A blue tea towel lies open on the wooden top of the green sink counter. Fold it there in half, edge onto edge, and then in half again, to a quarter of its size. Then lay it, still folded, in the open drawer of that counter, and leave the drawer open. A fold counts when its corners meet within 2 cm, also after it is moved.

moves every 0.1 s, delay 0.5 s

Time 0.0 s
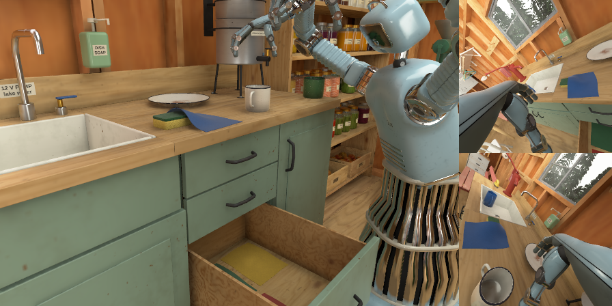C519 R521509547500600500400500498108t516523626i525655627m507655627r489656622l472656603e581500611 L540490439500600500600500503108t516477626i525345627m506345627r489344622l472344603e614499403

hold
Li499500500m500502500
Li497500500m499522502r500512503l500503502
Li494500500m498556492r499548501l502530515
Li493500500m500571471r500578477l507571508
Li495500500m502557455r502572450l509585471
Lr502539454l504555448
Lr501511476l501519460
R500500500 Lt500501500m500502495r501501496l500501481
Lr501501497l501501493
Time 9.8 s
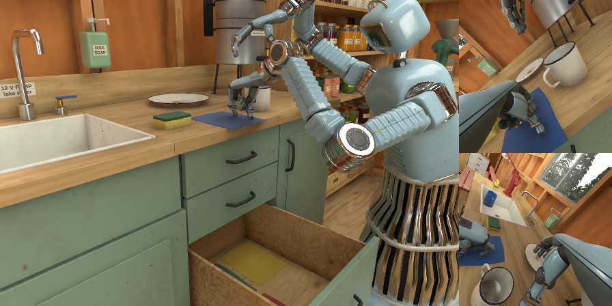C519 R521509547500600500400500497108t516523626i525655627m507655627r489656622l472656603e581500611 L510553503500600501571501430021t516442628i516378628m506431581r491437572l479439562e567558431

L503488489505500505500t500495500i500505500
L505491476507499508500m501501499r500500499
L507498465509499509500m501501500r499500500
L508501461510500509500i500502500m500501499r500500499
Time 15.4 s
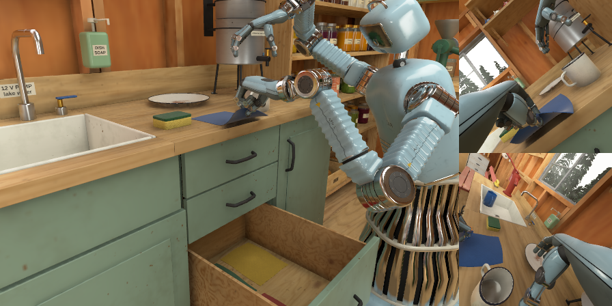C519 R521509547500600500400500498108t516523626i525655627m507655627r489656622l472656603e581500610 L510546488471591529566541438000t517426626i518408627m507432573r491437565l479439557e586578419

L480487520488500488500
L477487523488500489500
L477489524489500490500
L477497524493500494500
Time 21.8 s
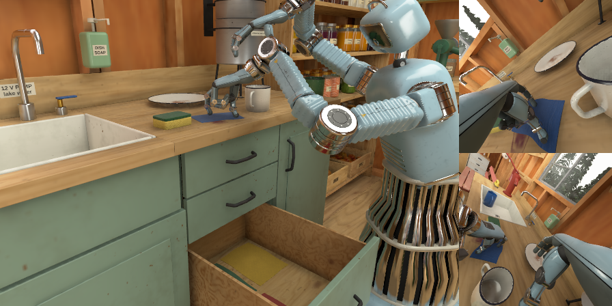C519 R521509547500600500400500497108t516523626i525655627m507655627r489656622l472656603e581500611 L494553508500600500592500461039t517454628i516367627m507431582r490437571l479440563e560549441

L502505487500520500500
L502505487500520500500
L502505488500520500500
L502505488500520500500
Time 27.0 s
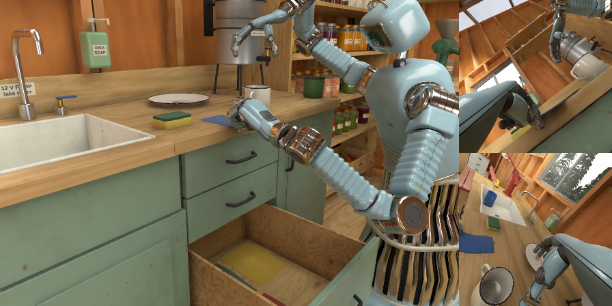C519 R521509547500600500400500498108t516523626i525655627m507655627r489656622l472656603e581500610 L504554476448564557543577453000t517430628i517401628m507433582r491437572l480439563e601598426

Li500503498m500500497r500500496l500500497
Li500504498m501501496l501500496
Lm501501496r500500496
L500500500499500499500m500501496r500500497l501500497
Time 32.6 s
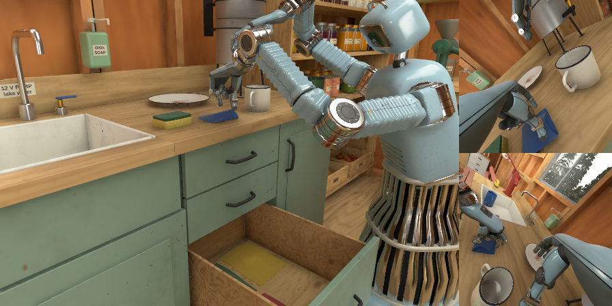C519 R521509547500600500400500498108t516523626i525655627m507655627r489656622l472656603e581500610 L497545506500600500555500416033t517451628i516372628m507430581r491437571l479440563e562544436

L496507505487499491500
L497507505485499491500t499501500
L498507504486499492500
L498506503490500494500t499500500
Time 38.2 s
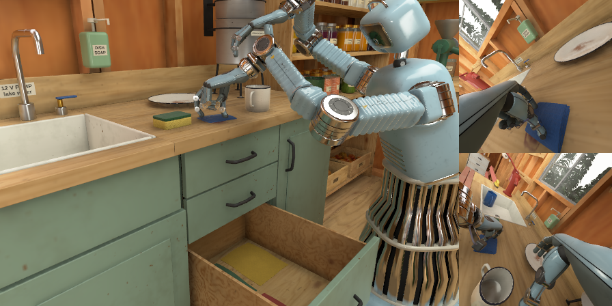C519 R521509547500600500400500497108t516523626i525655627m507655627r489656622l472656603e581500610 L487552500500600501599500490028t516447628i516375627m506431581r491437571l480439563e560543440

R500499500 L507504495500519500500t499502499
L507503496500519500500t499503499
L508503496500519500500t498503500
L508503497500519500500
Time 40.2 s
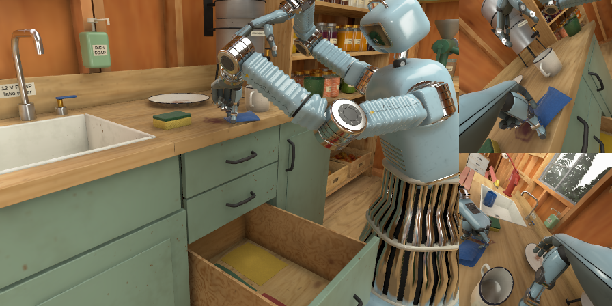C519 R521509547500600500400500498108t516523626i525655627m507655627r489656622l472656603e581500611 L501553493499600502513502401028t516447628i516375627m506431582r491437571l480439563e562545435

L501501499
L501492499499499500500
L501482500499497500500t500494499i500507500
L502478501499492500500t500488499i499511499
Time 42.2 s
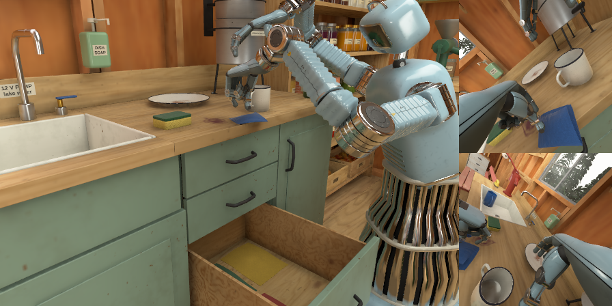C519 R521509547500600500400500498108t516523626i525655627m507655627r489656622l472656603e581500610 L508544496498600502572503430012t517437627i516386627m507431581r491437571l479439562e571544421

L503501503500489500500
L501501501500494500500
hold
L501500500
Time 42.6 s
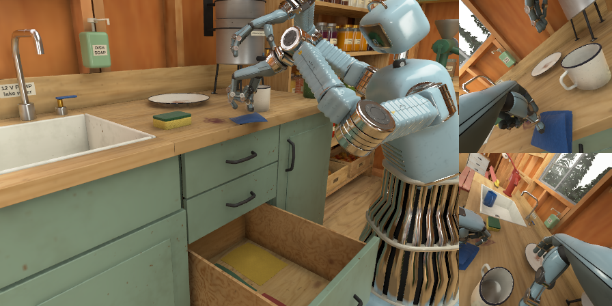C519 R521509547500600500400500498108t516523626i525655627m507655627r489656622l472656603e581500610 L509546497497600502587504452013t517437627i516385627m507431581r491437572l480439562e571543421

hold
L501501500500499500500
L500508499500496500500
L500515499500494500500
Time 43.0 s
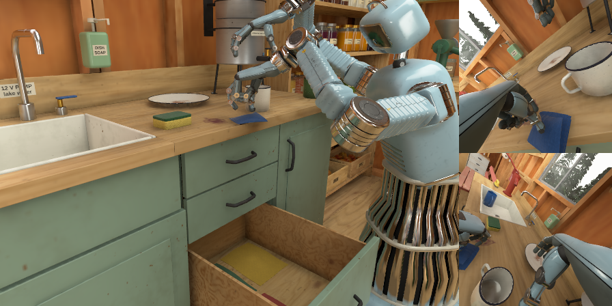C519 R521509547500600500400500498108t516523626i525655627m507655627r489656622l472656603e581500610 L510546498497600502593504464013t517437627i516385627m507431581r491437572l480439562e569542423

L500516499500495500500
L500514500500499500500
L500510500500505500500
L499509499500510499500
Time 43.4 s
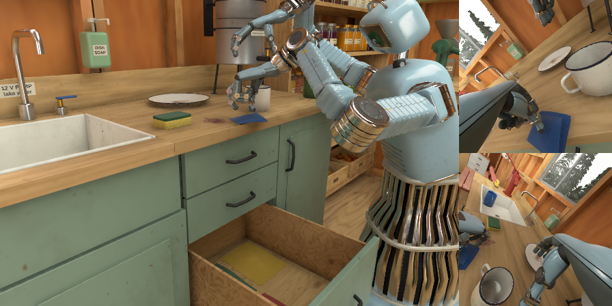C519 R521509547500600500400500497108t516523626i525655627m507655627r489656622l472656603e581500610 L510547498497600502594504465013t517437627i516385627m507431581r491437572l480439562e569542423

L498509499500514499500t499501500
L497509499499517500500
L497509498499519501500
L497509498500519501500
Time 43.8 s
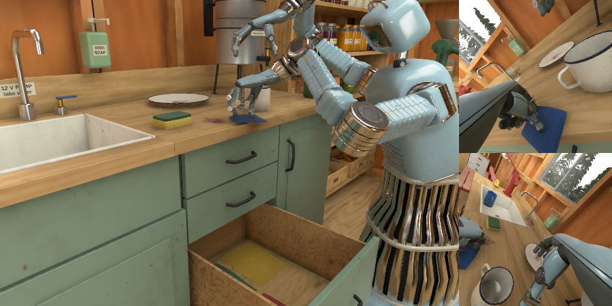C519 R521509547500600500400500498108t516523626i525655627m507655627r489656622l472656603e581500610 L510551498496600502595504469012t517437627i516385627m507431581r491437572l480439562e569544423

L497509498500519500500t498500500
L497509497500519500500
R499500500 L497509497500519501500t497500500
L498509497501519501500
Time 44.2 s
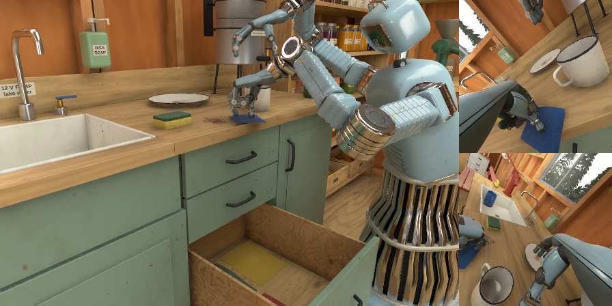C519 R521509547500600500400500498108t516523626i525655627m507655627r489656622l472656603e581500610 L509551499497600502586503449013t517437627i516385627m507431581r491437572l480439562e571546421

L498509497501520500500
L498509497500520500500
L498509497500519501500t497501499
L498509497500519501500
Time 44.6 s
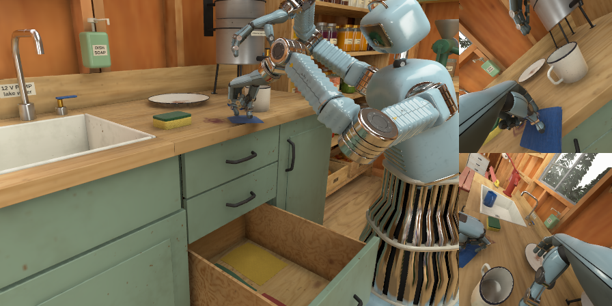C519 R521509547500600500400500498108t516523626i525655627m507655627r489656622l472656603e581500610 L509551499498600503568503427013t517437627i516385627m507431581r491437572l480439562e572548420

L498509496500519500500
L498509496500519500500t497503500
L498509496501517500500
R499500499 L498509497501514500500t497505500
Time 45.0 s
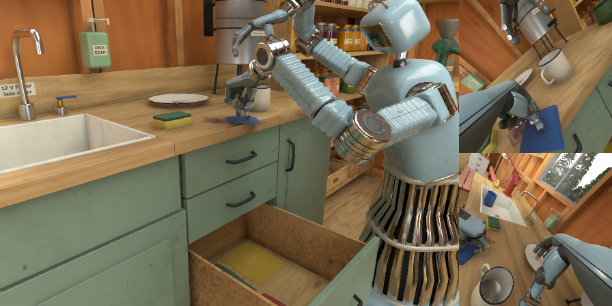C519 R521509547500600500400500497108t516523626i525655627m507655627r489656622l472656603e581500610 L509551499499600503545504411012t517436627i516385627m507431581r491437572l480439562e570549422

L498509497500508500500
L498509498500503500500t497505500
hold
Lt497505500
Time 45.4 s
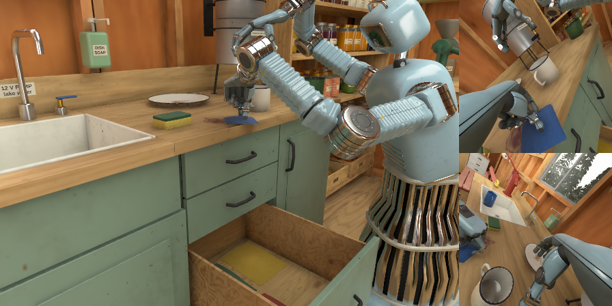C519 R521509547500600500400500498108t516523626i525655627m507655627r489656622l472656603e581500610 L509551498499600504518504402011t516435627i516385627m507430581r491437572l480439562e566548428

L498507498t497505500
L498497497500498500500
L498486497499496499500t497510500i500495500
R500500500 L499481499499491500500t497510500
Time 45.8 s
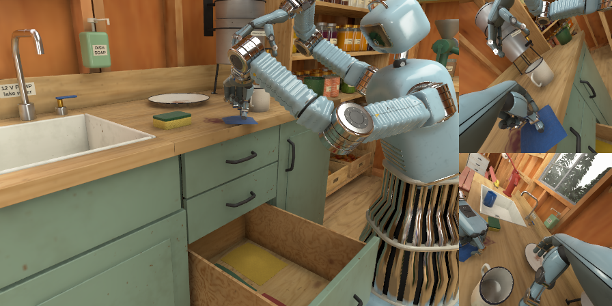C519 R521509547500600500400500498108t516523626i525655627m507655627r489656622l472656603e581500610 L509551498499600504509504400012t516436627i516385627m507431581r491437572l480439562e564547431

L499483499499485500500t499506500
L499490498499483500500t500501500i500499500e509494485
L498496498499482500500t501499500
L498498499500481500500
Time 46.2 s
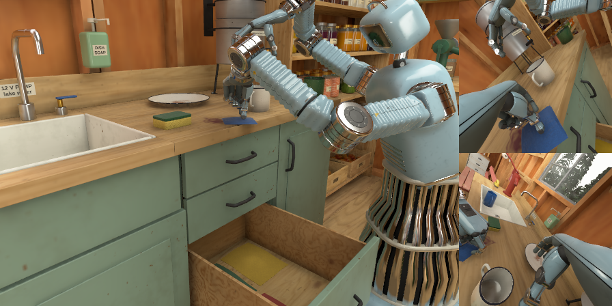C519 R521509547500600500400500498108t516523626i525655627m507655627r489656622l472656603e581500610 L509550497500600503511503401014t516438627i516385627m506431581r491437572l480439562e564546431

L498498499500481499500
L497499498499482499500
L497499498499482499500
L498500498499482500500
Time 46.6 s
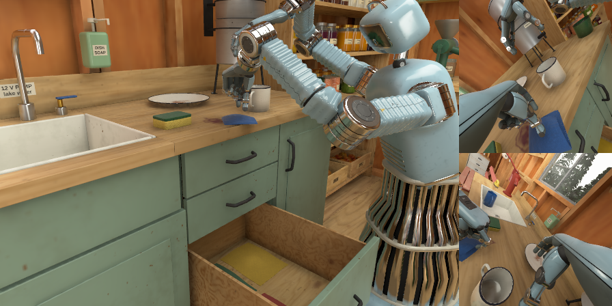C519 R521509547500600500400500497108t516523626i525655627m507655627r489656622l472656603e581500610 L508544496500600500532500405020t516442627i516380627m506432582r491437572l480439562e566542428

L498503498499481499500
L498504498500481499500
L498503499500482499500
L498503498499482499500
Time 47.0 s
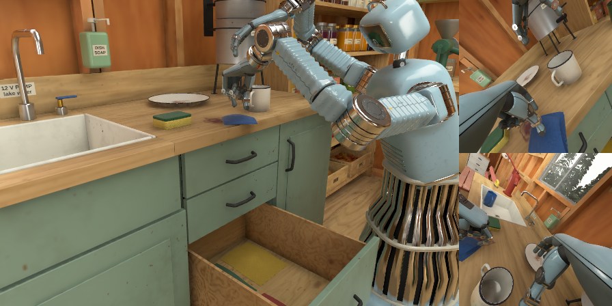C519 R521509547500600500400500498108t516523626i525655627m507655627r489656622l472656603e581500610 L507544495501600499558498418019t517442627i516380627m507432582r491437572l480439562e569541423

L498503498499482499500
L498503499499485499500
L499502499499488500500
L500501500500493500500
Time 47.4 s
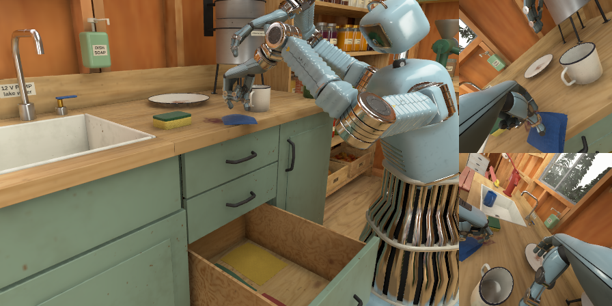C519 R521509547500600500400500498108t516523626i525655627m507655627r489656622l472656603e581500610 L506545495503600499578497438019t517442627i516380627m507432582r491437572l480439562e571539421

hold
L500500500
hold
L501501500
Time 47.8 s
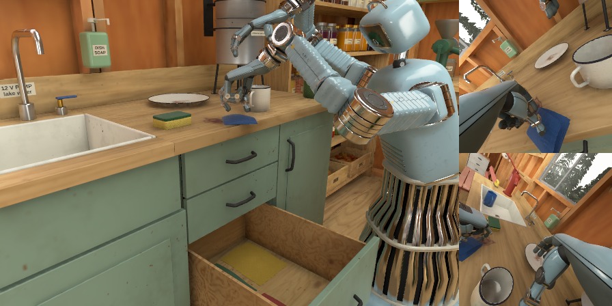C519 R521509547500600500400500498108t516523626i525655627m507655627r489656622l472656603e581500610 L505546494505600498591495459019t517442627i516380627m507432582r491437572l480439562e570537422

L501507499499500499500
L500512498499499498500
L500514498
L501512499
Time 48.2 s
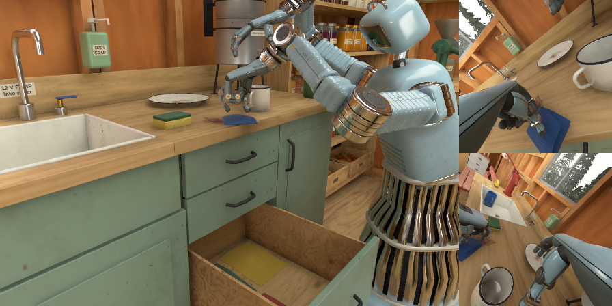C519 R521509547500600500400500498108t516523626i525655627m507655627r489656622l472656603e581500610 L505546494505600499593495463019t517442627i516380627m507432582r491437572l480439562e569537423

L501507501500504500500
L502503502500508500500
L502503503500513500500
L503503504500516500500
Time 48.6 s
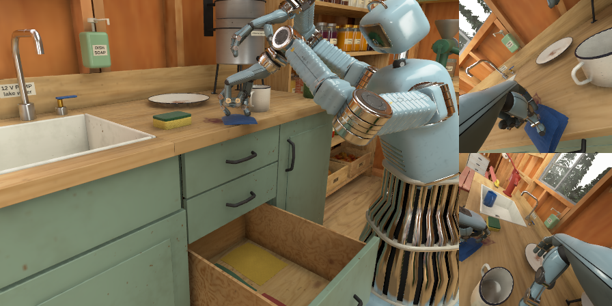C519 R521509547500600500400500498108t516523626i525655627m507655627r489656622l472656603e581500610 L505550493507600498593493463019t517442627i516380627m507432582r491437572l480439562e569538423

L503503504500517500500t499500500
L503503504500518500500
L504503504500518500500t498501500
L504503504500517500500
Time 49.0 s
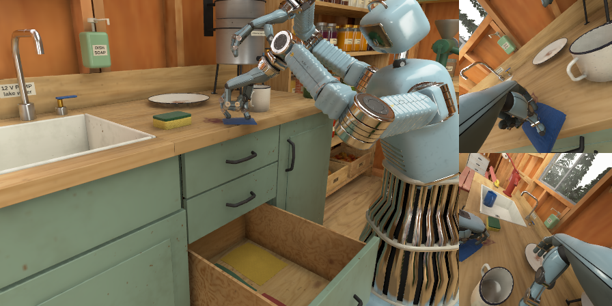C519 R521509547500600500400500498108t516523626i525655627m507655627r489656622l472656603e581500610 L505552494506600498590494456019t517441627i516380627m507432582r491437572l480439562e570540422

L504503503500517500500
L504503503500518499500i501500500
L504503502500518499500
L504503502500518500500
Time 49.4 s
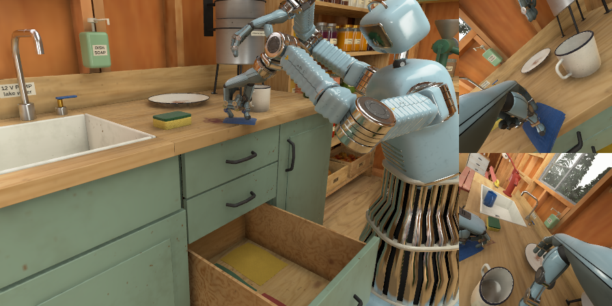C519 R521509547500600500400500498108t516523626i525655627m507655627r489656622l472656603e581500610 L506552495505600496576494435019t517441627i516380627m507432582r491437572l480439562e571541421

L505503502500518500500
L505503502500517500500
L505503502500515500500i500500501
L504503501500512500500
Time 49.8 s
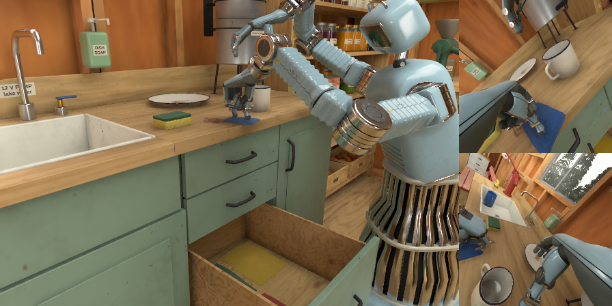C519 R521509547500600500400500498108t516523626i525655627m507655627r489656622l472656603e581500610 L508552497504600495556493418019t516442627i516380627m506432582r491437572l480439562e570543422

L502503501500507500500
L501503500
hold
Li499499500
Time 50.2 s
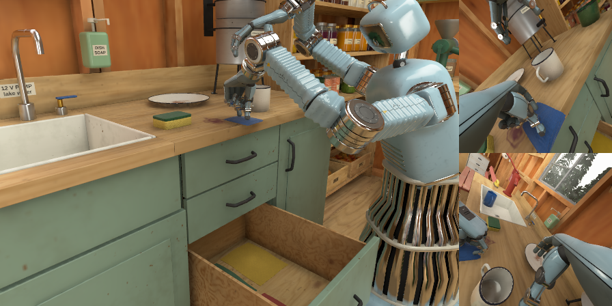C519 R521509547500600500400500498108t516523626i525655627m507655627r489656622l472656603e581500610 L510552498502600494534494406019t516442627i517380627m506432582r491437572l480439562e567544426

L501503499e501498498
L503503493
L505502488t498502500i500498500
L505494490503499500500
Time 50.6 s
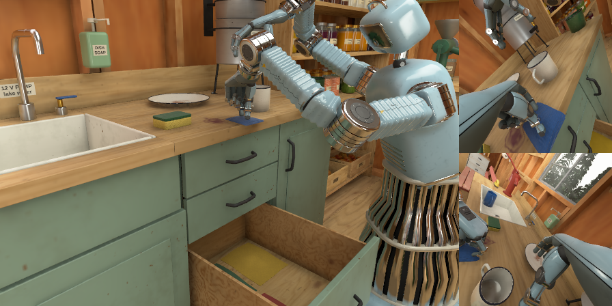C519 R521509547500600500400500498108t516523626i525655627m507655627r489656622l472656603e581500610 L510552498501600494526494404019t516442627i517381628m506432582r491437572l480439562e566544428

L503486494506497501500i501499500
L505486491510495503500t499502500
L510491485512492505500t500501500
L513497481514491505500i500501500
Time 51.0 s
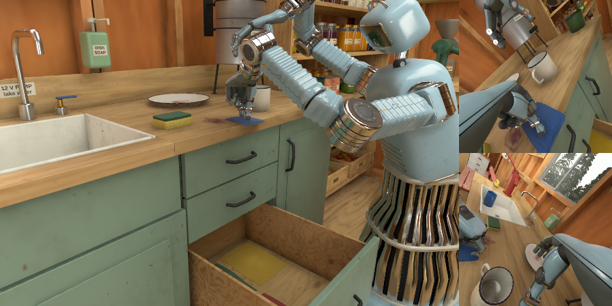C519 R521509547500600500400500498108t516523626i525655627m507655627r489656622l472656603e581500610 L511552496501600494526494404020t516442627i516379627m506432582r491437572l480439562e567543427

L513501481514491505500
L511504484514491506500
L510505488514492506500
L508507492514492507500
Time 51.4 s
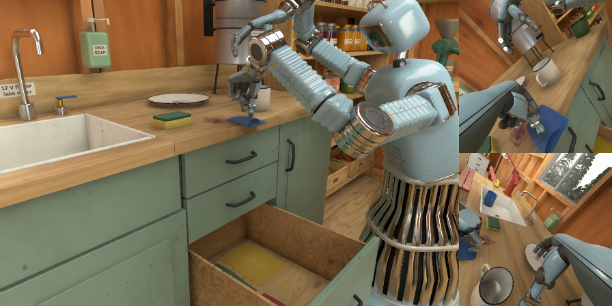C519 R521509547500600500400500498108t516523626i525655627m507655627r489656622l472656603e581500610 L513547493498600505532505405021t516443628i516378627m506432582r491437572l480439562e571545421

L505509494513492508500e531527489
L504509496513493508500e529528493
L504509497513493508500
L503510499513492508500
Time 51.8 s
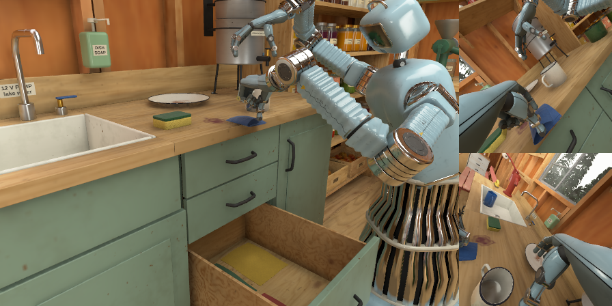C519 R521509547500600500400500497108t516523626i525655627m507655627r489656622l472656603e581500610 L517547486487596525543528414021t517443628i516379627m506432582r491437572l480439562e585555409

L501510500513492509500
L498509503513493510500
L496508505512493510500
L494506508509494508500
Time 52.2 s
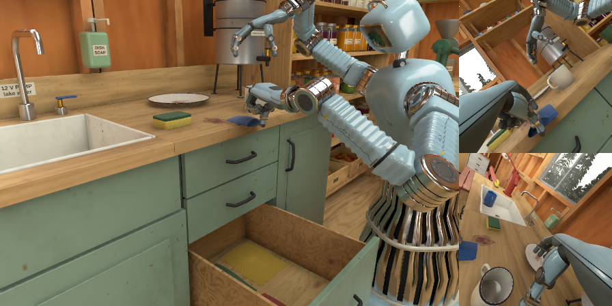C519 R521509547500600500400500498108t516523626i525655627m507655627r489656622l472656603e581500611 L519550484472587541548550428021t517443628i516379627m506432582r491437572l480439562e599567403

L493504509507495506500t500494499i500506500
L495501507t500488500i500512500
L499499502501499501500t499488501i500512500
Lt499490499i500510500
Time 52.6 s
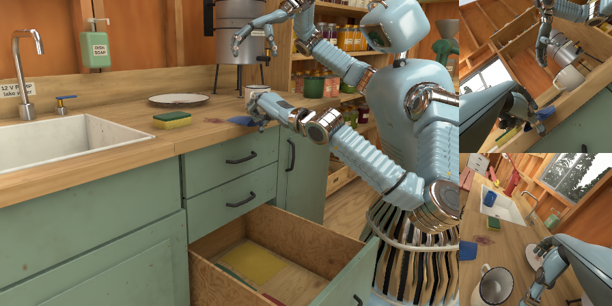C519 R521509547500600500400500497108t516523626i525655627m507655627r489656622l472656603e581500610 L518554485455572552547569445021t517443628i516379627m506432582r491437572l480439562e609582406

L501499500t499495498i500505500
L501499500t499498500i500501500
L501498500t499497500i501503499m501501498r500500498l500500499
Li501504499m501501496r500501496l501500496
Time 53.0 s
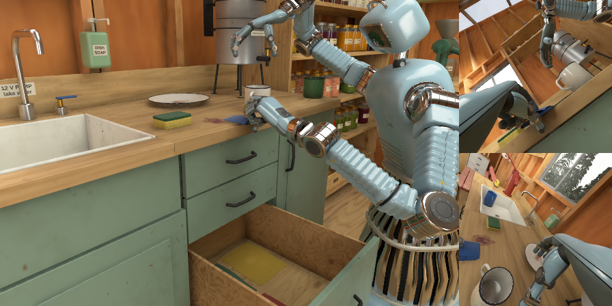C519 R521509547500600500400500498108t516523626i525655627m507655627r489656622l472656603e581500610 L515555488447564555545577454008t517434628i516388627m507431581r491437572l480439562e611591412

Lm501501496
L501499499t498497498i500507500m501501496r500500496l501500496
L501498499m501501496r500500496l501500497
Lm501501496r499500496l500500497
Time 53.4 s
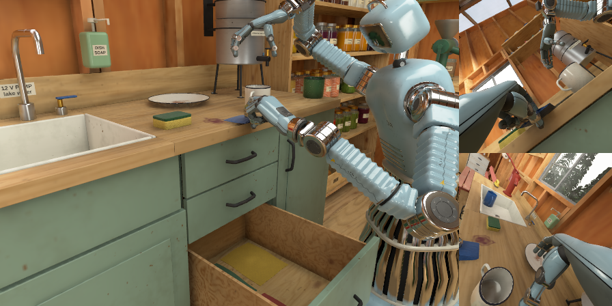C519 R521509547500600500400500498108t516523626i525655627m507655627r489656622l472656603e581500610 L515554488447564555545577454000t518427628i516392628m507432582r491437572l480439562e611591412

L500499500i501505499r499500496l500500497
L500499499m501501496l500500497
L501499499t498498499r500499498l500499497
L501499500r500499498
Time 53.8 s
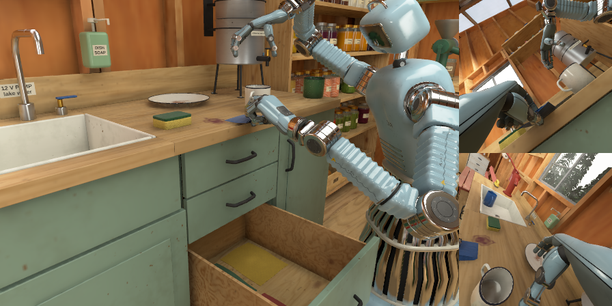C519 R521509547500600500400500498108t516523626i525655627m507655627r489656622l472656603e581500610 L516554488447564555545577454000t519423626i517395627m507434581r491438567l480439558e611591412

L501499500m501501495r500498498
L500499500
Lr499498499l501500500
hold
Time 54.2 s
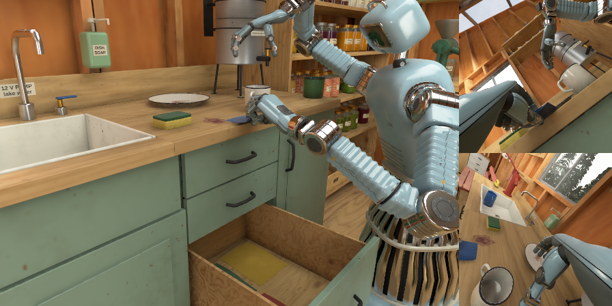C519 R521509547500600500400500498108t516523626i525655627m507655627r489656622l472656603e581500610 L516553488447564555545577454000t519423626i517397627m507436581r491438562l479439554e610590412

hold
hold
L501492499498500498500
L502484498496500496500
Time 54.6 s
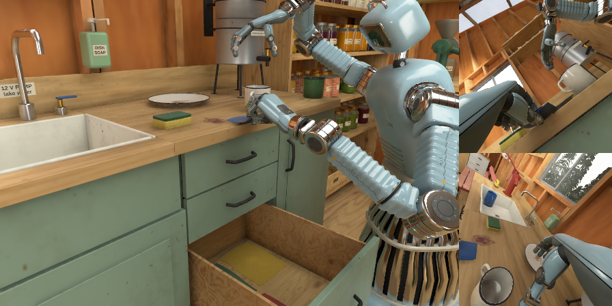C519 R521509547500600500400500498108t516523626i525655627m507655627r489656622l472656603e581500610 L516553488447564555545577454000t519423626i517397627m506436581r491437560l478438552e610590411

L503482498495500495500
L503485499495500496500i500503500
L502491499
hold
